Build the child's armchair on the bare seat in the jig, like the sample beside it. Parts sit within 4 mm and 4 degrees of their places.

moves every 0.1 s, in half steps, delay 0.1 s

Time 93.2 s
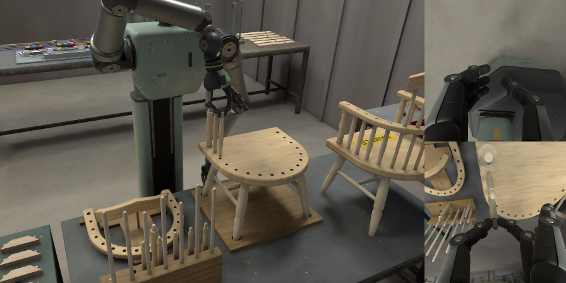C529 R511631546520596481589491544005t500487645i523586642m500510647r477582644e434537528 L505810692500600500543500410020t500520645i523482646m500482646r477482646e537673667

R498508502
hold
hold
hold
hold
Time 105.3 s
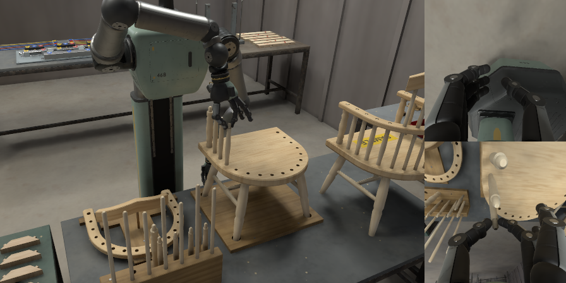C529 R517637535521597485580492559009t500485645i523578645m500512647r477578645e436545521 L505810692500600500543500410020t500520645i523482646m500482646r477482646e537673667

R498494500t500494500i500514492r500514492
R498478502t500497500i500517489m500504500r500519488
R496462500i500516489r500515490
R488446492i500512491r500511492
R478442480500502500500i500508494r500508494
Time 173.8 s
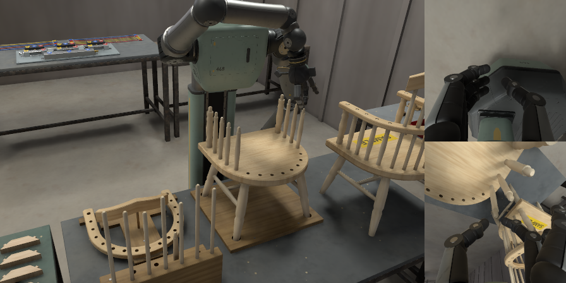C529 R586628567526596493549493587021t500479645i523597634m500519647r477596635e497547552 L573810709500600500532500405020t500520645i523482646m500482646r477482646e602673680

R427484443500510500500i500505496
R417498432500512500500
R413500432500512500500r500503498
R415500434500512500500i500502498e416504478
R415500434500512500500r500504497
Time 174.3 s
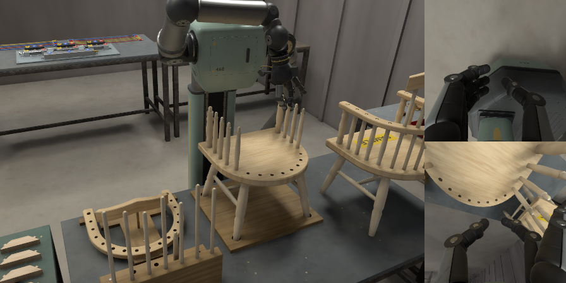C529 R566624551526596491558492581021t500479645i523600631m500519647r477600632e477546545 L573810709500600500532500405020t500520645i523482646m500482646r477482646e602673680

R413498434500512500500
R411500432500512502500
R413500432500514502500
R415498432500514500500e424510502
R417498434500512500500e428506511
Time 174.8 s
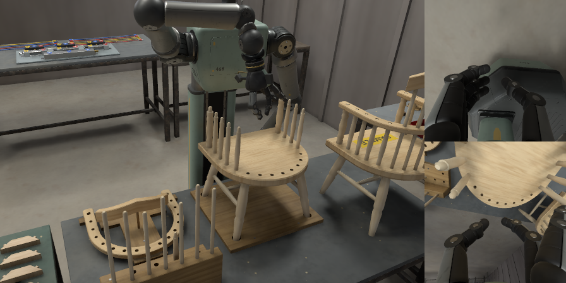C529 R543625531524596488567492573021t500479645i523601631m500519647r477601630e454549542 L573810709500600500532500405020t500520645i523482646m500482646r477482646e602673680

R417498434500512500500e434496519
R415500434500512500500e438498521
R415498432498512500500e440508515
R417500434500512500500e448516511
R415500432500514500500e452516511
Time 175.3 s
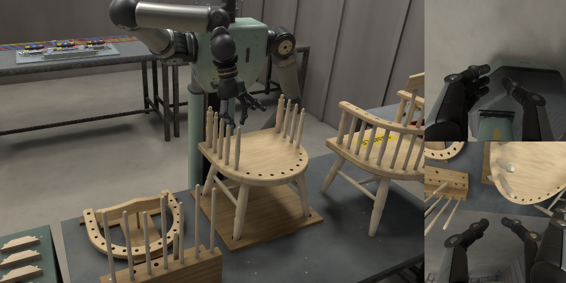C529 R520624512523596486575491565021t500479645i523601631m500519647r477601630e435551546 L573810709500600500532500405020t500520645i523482646m500482646r477482646e602673680

R417498434500512502500e460514511
R417498434498512502500e464514509
R417504432498512500500e468516507
R419512434500512500500e474518505
R421522432500512500500e480522502
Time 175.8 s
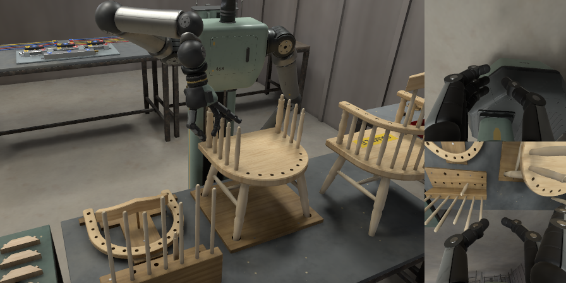C529 R497625493522596484582491556021t500479645i523601631m500519647r477601630e423555548 L573810709500600500532500405020t500520645i523482646m500482646r477482646e602673680

R427534435498512500500e486524496
R433550437498512502500
R441564441500510502500
R453578449500508500500
R465590457498506500500
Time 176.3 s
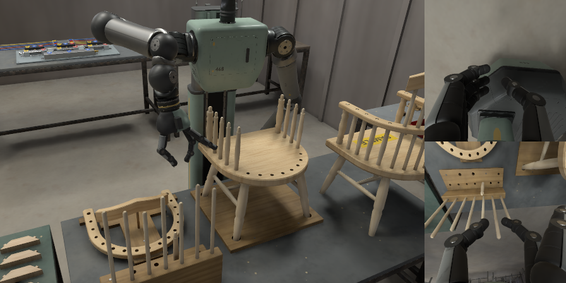C529 R480637477520596482587491548021t500479645i523601631m500519647r477601630e419563547 L573810709500600500532500405020t500520645i523482646m500482646r477482646e602673680

R479594466498504500500
R487600474498504500500
R496602480
R504600486
R506600488
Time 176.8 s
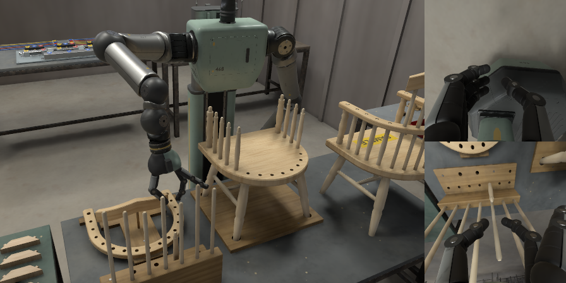C529 R474667466519596481589491545021t500479645i523601631m500519647r477601630e421576541 L573810709500600500532500405020t500520645i523482646m500482646r477482646e602673680

R506586490
R506568494
R504544496
R500520500
R500502502
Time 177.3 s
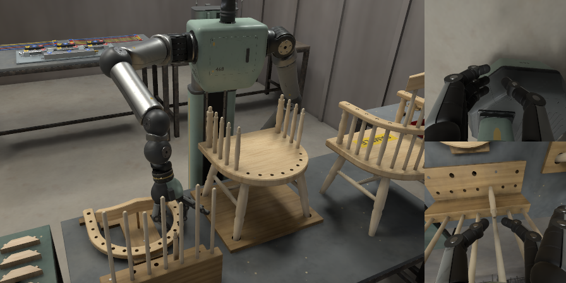C529 R476686464519596481589491545021t500479645i523601631m500519647r477601630e426587537 L573810709500600500532500405020t500520645i523482646m500482646r477482646e602673680

hold
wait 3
R502498502
R504498502
hold
hold
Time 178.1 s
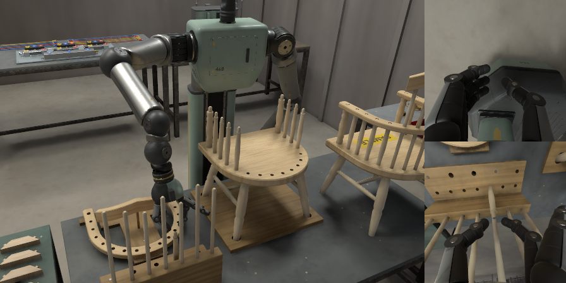C529 R476686464519596481589491545021t500479645i523601631m500519647r477601630e426587537 L573810709500600500532500405020t500520645i523482646m500482646r477482646e602673680

hold
R500512498
R500528494t500501500i500502498m500498500
R500532494t500502500i500501499m500496499r500501499
R502526498t500505498i500499500m500491497r500499501
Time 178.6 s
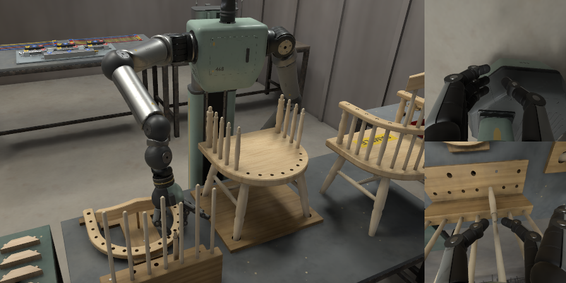C529 R476690463519596481589491545020t500480645i523601631m500518647r477601630e427589536 L573810709500600500532500405020t500520645i523482646m500482646r477482646e602673680

R500514502t500502500i500502498m500497500r500501499
R500504502t500504501m500496501
Rt500503501r500502498
Rt500504500m500496500
Rt500505500m500494500
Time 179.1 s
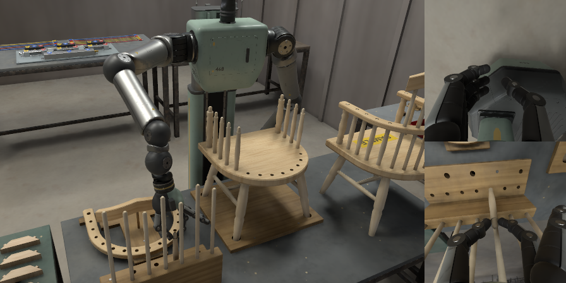C529 R476694463519596481589491545010t500484645i523599632m500512647r477601631e428591535 L573810709500600500532500405020t500520645i523482646m500482646r477482646e602673680

R500494502t500505500m500497500
R500480502t500503499m500495498r500502498
R500462502t500505497i500500499m500490495r500499500
R500444504t500507496i500496503m500487493r500495504
R498426504i500494505r500494505
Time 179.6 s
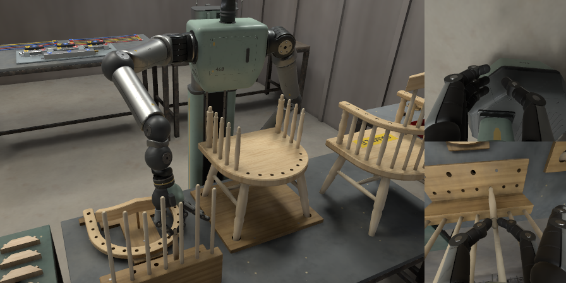C529 R476688463519596480589491545006t500486645i523598633m500510647r477598633e427590536 L573810709500600500532500405020t500520645i523482646m500482646r477482646e602673680

R498410508t500509497i500494504m500488495r500495504e488454512
R496400508i500496503r500496503e490446514
R496398508m500488495
R498396510i500496503m500487495r500497502
R498394508i500498501m500486494
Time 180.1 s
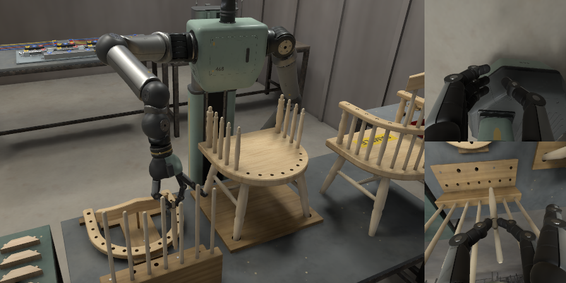C529 R475663464519596480589491545005t500487645i523591639m500510646r477591639e423577540 L573810709500600500532500405020t500520645i523482646m500482646r477482646e602673680

R498394510
R504394514
R514398520r500499501e510450514
R531410531500496500500
R549420541500494500500
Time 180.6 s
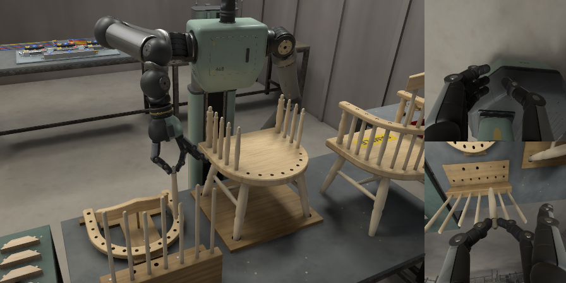C529 R477635468519596480589491545005t500486645i523584643m500510647r477589640e422565544 L573810709500600500532500405020t500520645i523482646m500482646r477482646e602673680

R565444551502494502500e520456512
R575466557502494502500e524460508
R583482562500492500500e522476502
R585492562500492500500e522488496
R583496562500492500500e528490493
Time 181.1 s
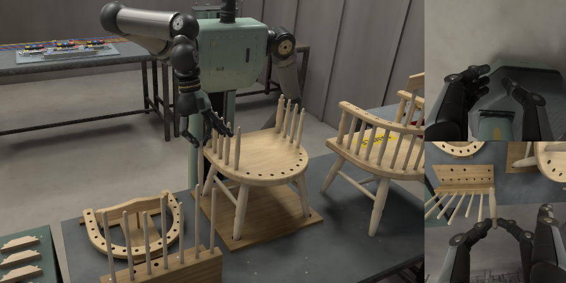C529 R496624483520596482586492551005t500486645i523584643m500510647r477587641e427555546 L573810709500600500532500405020t500520645i523482646m500482646r477482646e602673680

R585500562500492498500e532488491
R583500560500492498500
R583498562500492500500
R583498560502492500500
R585498560502492498500
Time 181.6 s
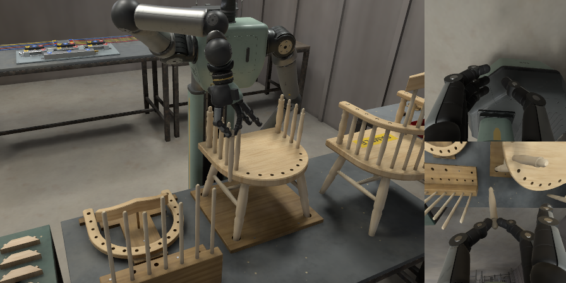C529 R517624498521596483582492556005t500486645i523584643m500510647r477587641e437552544 L573810709500600500532500405020t500520645i523482646m500482646r477482646e602673680

R583498560500492498500e554486495
R583498562500492500500
R583498562500492500500
R583498562500494500500
R581500560500494498500
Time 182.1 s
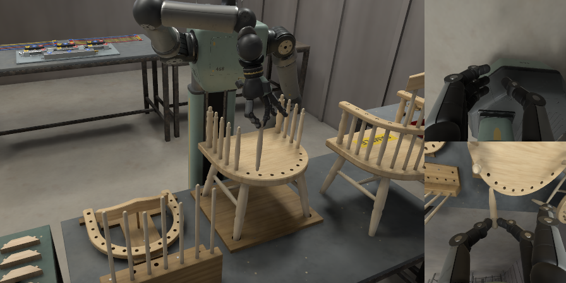C529 R543624516522596485577492563005t500486645i523584643m500510647r477587641e453549542 L573810709500600500532500405020t500520645i523482646m500482646r477482646e602673680

R581500560500494498500e570490507
R581498562500494500500e576488511
R583498564500492500500e580492514
R583500562500492498500e578496516
R581500560500494498500
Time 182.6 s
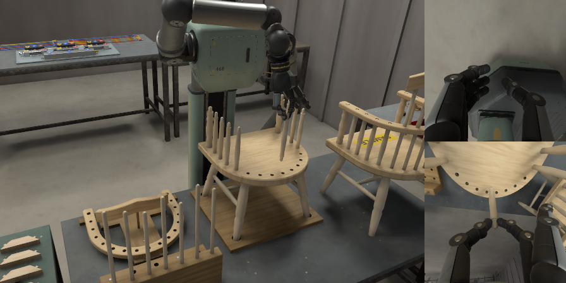C529 R567624533523596487573492567005t500486645i523584643m500510647r477587641e474546544 L573810709500600500532500405020t500520645i523482646m500482646r477482646e602673680

R579498560500496498500
R579500560500494500500
R581498562500494500500
R579498560500494498500
R561500547498496498500e557500535
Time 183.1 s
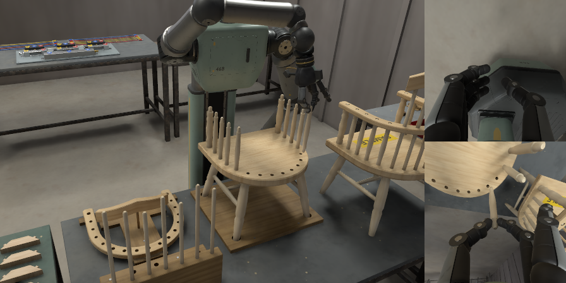C529 R588625548523596488570492571005t500486645i523584643m500510647r477587641e497547552 L573810709500600500532500405020t500520645i523482646m500482646r477482646e602673680

R541500533500496498500e541498531
R518496516e522500514
R502498506
hold
hold
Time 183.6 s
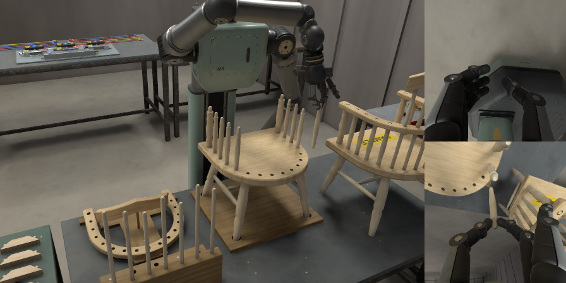C529 R598625556525596489568491573005t500486645i523584643m500510647r477587641e506547558 L573810709500600500532500405020t500520645i523482646m500482646r477482646e602673680

hold
hold
hold
R494498500
hold
hold
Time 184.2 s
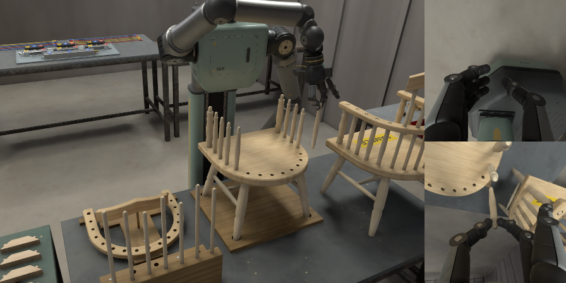C529 R598625556525596489568491573005t500486645i523584643m500510647r477587641e506547557 L573810709500600500532500405020t500520645i523482646m500482646r477482646e602673680

hold
R484500504498500500500
R470504507498500502500
R460508509498500502500
R458512511498500502500
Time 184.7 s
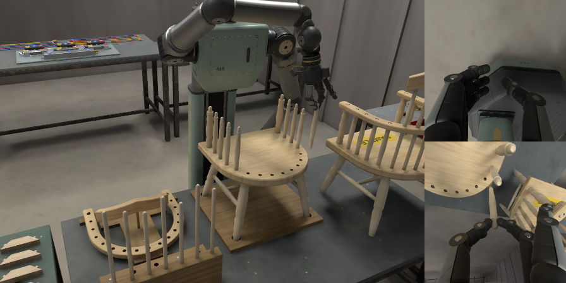C529 R595626556524596488568492573005t500486645i523584643m500510647r477587641e504547556 L573810709500600500532500405020t500520645i523482646m500482646r477482646e602673680

R470512507
R484514504
R494516502
R498518502
R498516502
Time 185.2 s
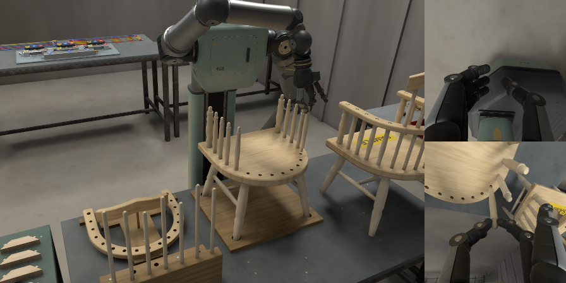C529 R589630557523596487568493573005t500486645i523584643m500510647r477587641e500548553 L573810709500600500532500405020t500520645i523482646m500482646r477482646e602673680

R496514502
R496508502
hold
hold
hold
R498504500
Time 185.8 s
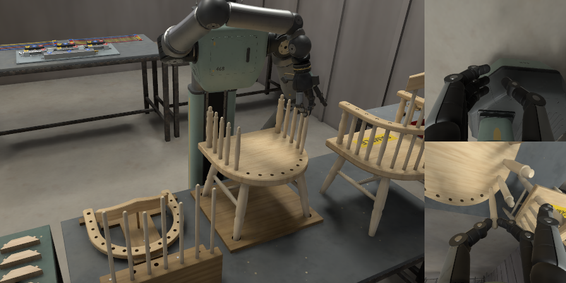C529 R588633557523596487568493573005t500486645i523584643m500510647r477587641e500549552 L573810709500600500532500405020t500520645i523482646m500482646r477482646e602673680

R498512500t500507497i500504498m500490496
R498514502t500502499i500501499m500497499
R496512502t500499500i500499500m500501500r500501500
Ri500499501
Rt500499500i500497502
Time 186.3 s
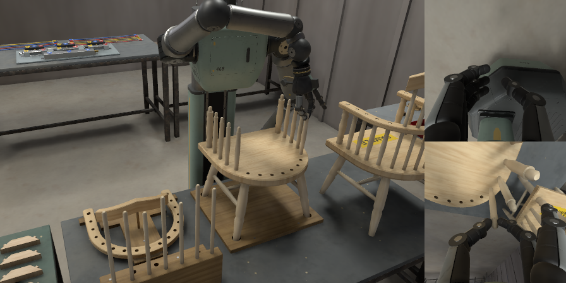C529 R588636557523596487568493573008t500485645i523584643m500511647r477587641e501551551 L573810709500600500532500405020t500520645i523482646m500482646r477482646e602673680

Rt500499500m500501500
Rt500497500i500503499m500504500r500502499
Rt500493500i500509494m500508500r500507496
R498496502t500494500m500506500r500510493
R498484502t500497500i500511492r500510492
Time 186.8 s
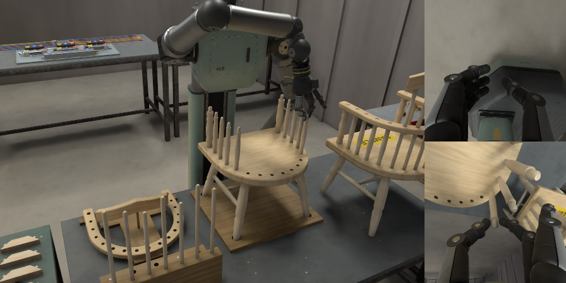C529 R588636557523596487568493573014t500483645i523586642m500515647r477590639e501551551 L573810709500600500532500405020t500520645i523482646m500482646r477482646e602673680

R498470502
R498458502i500514489r500507494
R498452502r500507494e494472518
R496458500i500508493
R496468502
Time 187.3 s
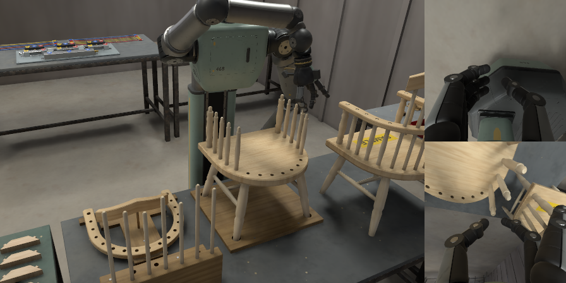C529 R589627557523596487568493573021t500479645i523600631m500518647r477600631e499547553 L573810709500600500532500405020t500520645i523482646m500482646r477482646e602673680

R498484502r500501499
R498494500
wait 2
R498498502
Rt500493503i500496503m500508502r500496503
Rt500478505i500487509m500523504r500488509
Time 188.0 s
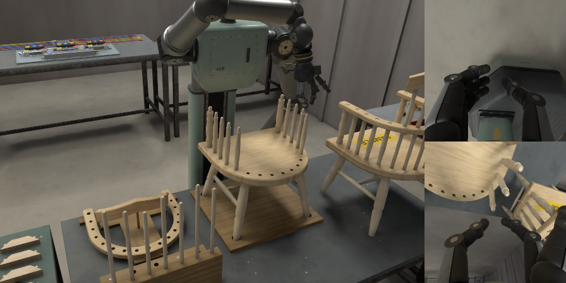C529 R588624557523596487568493573021t500479645i523602629m500518647r477602629e499545555 L573810709500600500532500405020t500520645i523482646m500482646r477482646e602673680

Rt500455503i500478514m500541503r500480513
Rt500454499i500477514m500547498r500477514
Rt500462495i500482509r500482509
Ri500490505m500520495r500489505
Rt500488496
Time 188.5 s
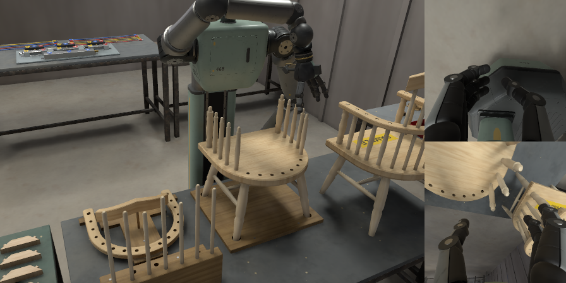C529 R589624557523596487568493573112t500436649i523579645m500566649r477579645e499545555 L573810709500600500532500405020t500520645i523482646m500482646r477482646e602673680

hold
Rt500497499
R496490502e502492500 L500490500e500492500
R496476502e502478500 L500476500e500478500
R498460502e502464502 L500462500e502464500
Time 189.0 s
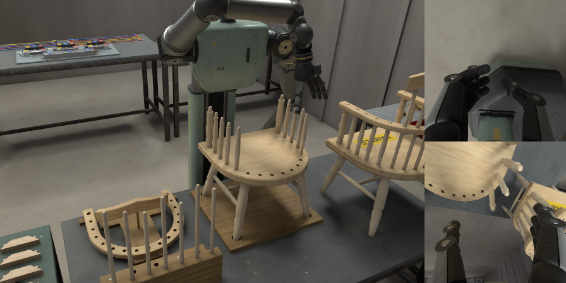C529 R588623557523596487568493573126t500424645i523574646m500573647r477574646e499544555 L573809709500600500532500405020t500520645i523482646m500482646r477482646e602672680

R498450502e500456504 L498452500e508456500
R498448502e500454504 L498448500e510454500
R496454500e500458502 L500454500e506458498
R496458500e502460500 L500458500e500460500
R498458500e502460500 L500460500e498460500
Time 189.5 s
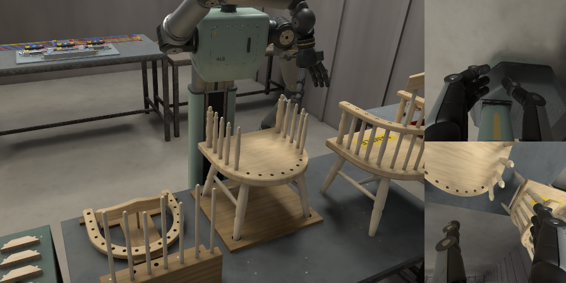C529 R589611557523596487568493573126t500424645i523574646m500573647r477574646e499532555 L573797709500600500532500405020t500520645i523482646m500482646r477482646e604661680

R498458502e502460500 L498458502e500460500
R496458502e502460500 L498458500e500458500
R496462502e502462500 L500464500e494460500
R498470502e504464498 L500472502e484464502
R498484502e504480498 L498484502e486480502
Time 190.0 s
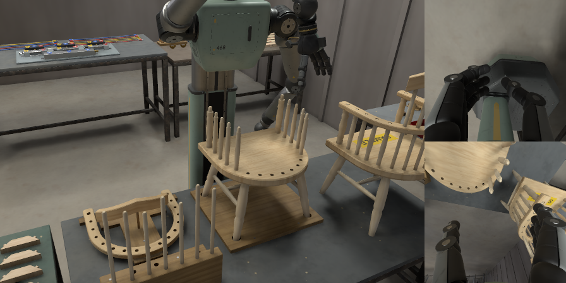C529 R588600557523596487568493573126t500424645i523574646m500573647r477574646e499521555 L573786709500600500532500405020t500520645i523482646m500482646r477482646e604650680

hold
hold
hold
L500498500
hold
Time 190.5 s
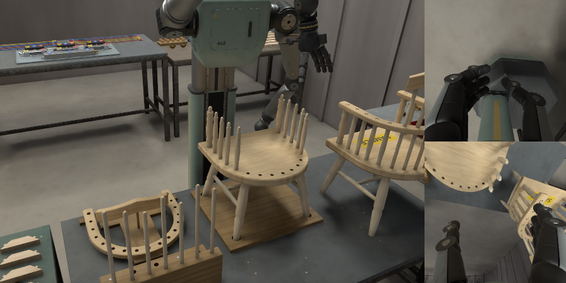C529 R589598557523596487568493573126t500424645i523574646m500573647r477574646e499519555 L573784709500600500532500405020t500520645i523482646m500482646r477482646e602647680

B500493509
B501481525
B502470539
B503468541
B502475532
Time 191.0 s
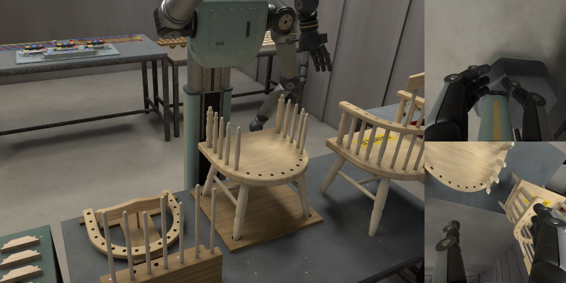C529 R589598561524596488563494577126t500424645i523574646m500573647r477574646e498519551 L563784710499600500538500407020t500520645i523482646m500482646r477482646e593647684

L502500500 B501488516
hold
hold
hold
hold
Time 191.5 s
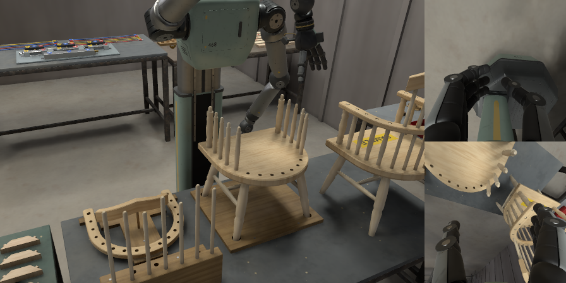C529 R588598562525596490559493581126t500424645i523574646m500573647r477574646e499519548 L553784710500600500543500410020t500520645i523482646m500482646r477482646e585647686

hold
hold
hold
hold
hold
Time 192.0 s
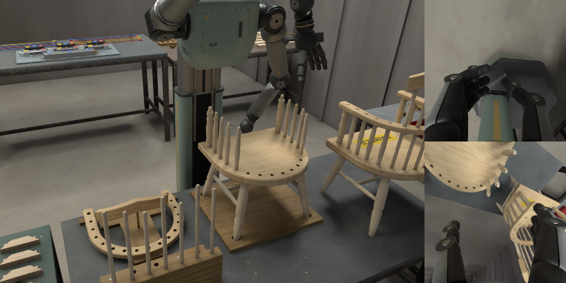C529 R587598562525596490559493581126t500424645i523574646m500573647r477574646e499519548 L553784710500600500543500410020t500520645i523482646m500482646r477482646e585647686

R480502492500494502500t500502500i500498500m500498500r500497500
R458506479500488502500t500506500i500494500m500495500r500494500
R437510465500480504500t500509500i500491500m500491500r500491500
R421514456500474506500t500510500i500490500m500490500r500490500
R411518452500470508500t500510499i500490500m500489500r500489500
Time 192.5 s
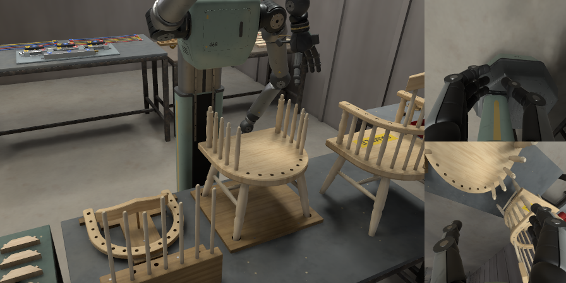C529 R580600558524597492551495586121t500429646i523568647m500568647r477568647e492519543 L553784710500600500543500410020t500520645i523482646m500482646r477482646e585647686

R407518450498468510500t500508499i500490500m500489500r500489500e423500466
R405518448498466510500t500507500i500489500m500489500r500489500e420498474
R405518450498468510500t500506500i500489500m500489500r500489500e420502476
R405520450500468508500t500507500i500489500m500489500r500489500e422506478
R405518448500468508500t500508500i500489500m500489500r500488500
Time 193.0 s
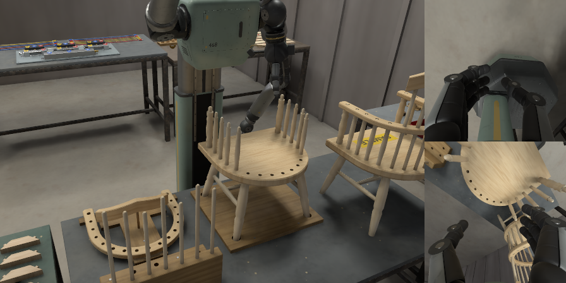C529 R555605544517598496523499597093t500441645i523553647m500552647r477552647e470520534 L553784710500600500543500410020t500520645i523482646m500482646r477482646e585647686

R403518446498468510500t500508500i500489500m500490500r500495500
R407518448498468510500t500509500i500495500m500495500r500495500
R409520450500468510500t500510500i500496500m500496500r500496500
R407524450500468510500t500510500e436508499
R409530452498470508500t500500499i500498500r500499500e440508501
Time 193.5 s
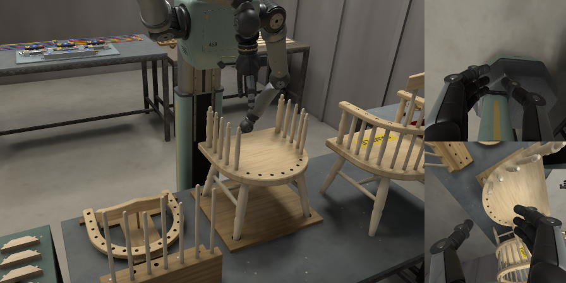C529 R529611529510600500493501600071t500451645i523541647m500540647r477542647e449523530 L553784710500600500543500410020t500520645i523482646m500482646r477482646e585647686

R411538452498472506500t500502500i500496500m500496500r500497500e442516501
R415544454498476506500t500499500i500499500m500500499r500499500
R417552456498478506500t500504500m500501500
R421560460498480506500t500504500
R423568462498484506500t500501500m500500501r500499500
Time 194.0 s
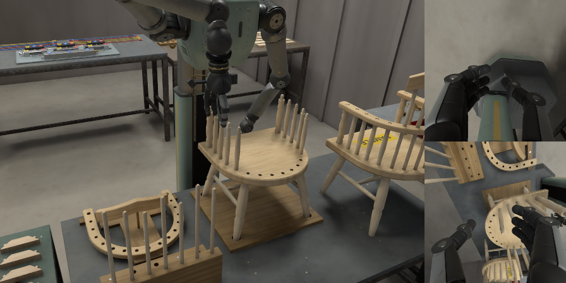C529 R506622515504600500468501595065t500455645i523538647m500538646r477539647e433528530 L553784710500600500543500410020t500520645i523482646m500482646r477482646e585647686

R431572467500488504500t500504500i500498500m500498500r500498500
R437576471500490502500t500502500i500501500m500500499r500501500e464554489
R440584475498494502500m500500499r500501500e464560489
R444590477498496502500i500501500m500501500r500501500e466572489
R448590477e468578491
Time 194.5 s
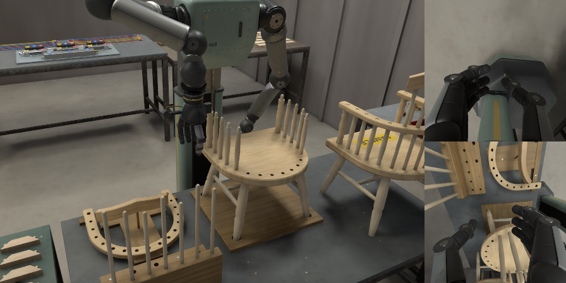C529 R487644506501600500457500591062t500459645i523538647m500538646r477539647e423542527 L553784710500600500543500410020t500520645i523482646m500482646r477482646e585647686

R450592479e470574495
R452592481e474568499
R454590481e480566502
R452592481e482568504
R452594481e486560504
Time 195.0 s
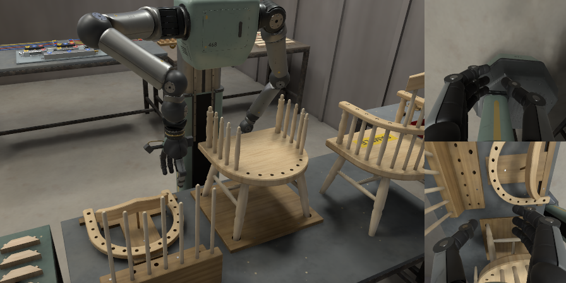C529 R473670499500600500457500590063t500459645i523539647m500539647r477539647e415562526 L553784710500600500543500410020t500520645i523482646m500482646r477482646e585647686

R452592479e492548506
R454590479e496556504
R452592481
R452592481
R456584481
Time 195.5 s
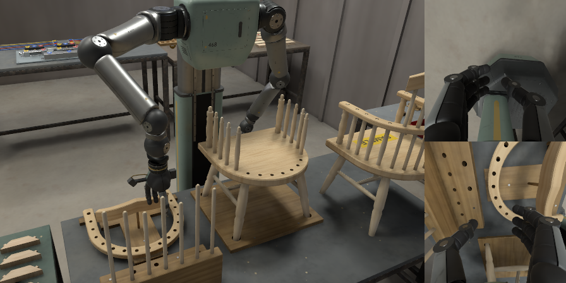C529 R461694493500600500457500590062t500459645i523539647m500539647r477539647e414578527 L553784710500600500543500410020t500520645i523482646m500482646r477482646e585647686

R460576483
R468560487
R480538492
R490518498
R498504502
